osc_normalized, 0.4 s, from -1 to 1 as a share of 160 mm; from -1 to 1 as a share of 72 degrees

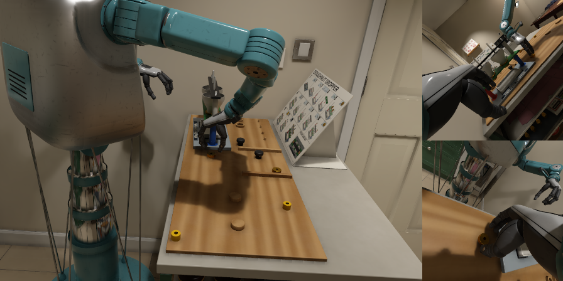R 326 -253 53, 0 0 -100, -26 97 0, 46, tips 15 16 124, 21 77 125, 4 77 126. L 388 103 142, 20 -37 -91, -44 79 -42, 54, tips 15 -12 125, 21 -81 126, 4 -82 125. Base. Camera -442 -932 532, 68 61 -41, 69 -72 7

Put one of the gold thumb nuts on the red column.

[-0.004, 0.003, -0.028, 0.000, 0.000, 0.000, 0.04, 0.000, 0.000, 0.000, 0.000, 0.000, 0.000, 0.000, 0.000, 0.000, 0.000, 0.000, 0.000, 0.000, 0.000, 0.000, -0.13, 0.000, 0.000, 0.000, 0.000, 0.000, 0.000, 0.000, 0.000, 0.000, 0.000, 0.000, 0.000]
